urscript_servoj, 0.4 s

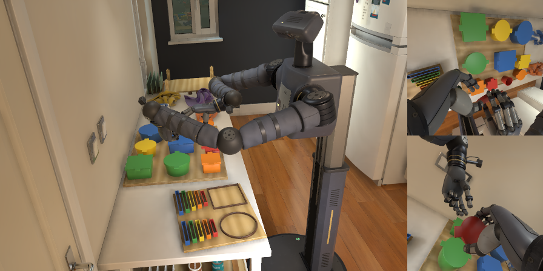R joints 70 34 -83 135 5 -104 89, 503 -80 254, 52 0 -85, 85 -8 52, 71, tips 16 6 125, 20 92 126, 4 92 125, -12 86 122, -28 89 109. L joints 75 9 -55 53 97 -100 71, 557 -39 273, -74 -61 -29, -43 9 90, 29, tips 15 -25 124, 23 -69 125, 6 -69 125, -10 -40 66, -21 -39 60. Torso joints 781. Base. Camera 563 1279 894, -7 -89 -45, -99 11 -5
servoj([1.2176, 0.5953, -1.4487, 2.3526, 0.0905, -1.8075, 1.5494]) # right
rq_move(65) # right
set_thumb([0.016, 0.006, 0.125]) # right
set_index([0.020, 0.092, 0.126]) # right
set_middle([0.004, 0.092, 0.125]) # right
set_ring([-0.012, 0.086, 0.122]) # right
set_little([-0.028, 0.089, 0.109]) # right
servoj([1.3105, 0.1530, -0.9562, 0.9221, 1.6964, -1.7408, 1.2456]) # left
rq_move(177) # left
set_thumb([0.015, -0.025, 0.124]) # left
set_index([0.023, -0.069, 0.125]) # left
set_middle([0.006, -0.069, 0.125]) # left
set_ring([-0.010, -0.040, 0.066]) # left
set_little([-0.021, -0.039, 0.060]) # left
set_torso([0.781])
set_base([0.000, 0.000, 0.0000])

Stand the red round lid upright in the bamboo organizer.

servoj([1.2175, 0.5954, -1.4485, 2.3519, 0.0908, -1.8067, 1.5491]) # right
rq_move(105) # right
set_thumb([0.018, 0.047, 0.117]) # right
set_index([0.020, 0.067, 0.125]) # right
set_middle([0.005, 0.078, 0.123]) # right
set_ring([-0.012, 0.083, 0.121]) # right
set_little([-0.028, 0.089, 0.110]) # right
servoj([1.2601, 0.1733, -0.9656, 1.0961, 1.6731, -1.6993, 1.3649]) # left
set_index([0.024, -0.069, 0.125]) # left
set_ring([-0.010, -0.041, 0.066]) # left
set_little([-0.021, -0.039, 0.059]) # left
set_base([0.000, 0.000, -0.0002])
